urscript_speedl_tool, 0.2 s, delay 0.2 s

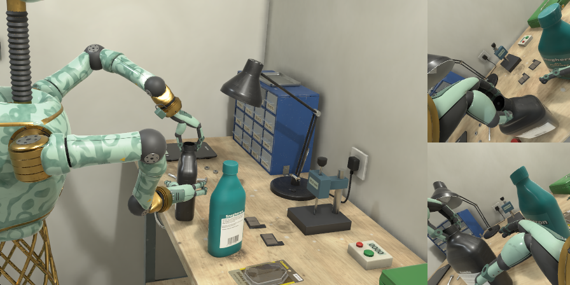R -45 580 1269, 2 18 98, 100 1 -3, 81, tips 13 -11 103, 18 89 104, 3 89 106. L -42 507 1362, 0 100 1, -96 0 -28, 26, tips 15 -20 104, 18 -59 105, 3 -58 106. Camera 726, 2 34 94, 100 -6 0

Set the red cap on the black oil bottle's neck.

speedl(in_tool([0.004, 0.001, 0.145, 0.00, 0.03, -0.03]), a=5) # right
rq_move(0) # right
set_thumb([0.000, 0.000, 0.000]) # right
set_index([0.000, 0.000, 0.000]) # right
set_middle([0.000, 0.000, 0.000]) # right
speedl(in_tool([0.003, -0.001, -0.001, 0.00, 0.00, 0.00]), a=5) # left
rq_move(219) # left
set_thumb([0.000, 0.000, 0.000]) # left
set_index([0.000, 0.000, 0.000]) # left
set_middle([0.000, 0.000, 0.000]) # left
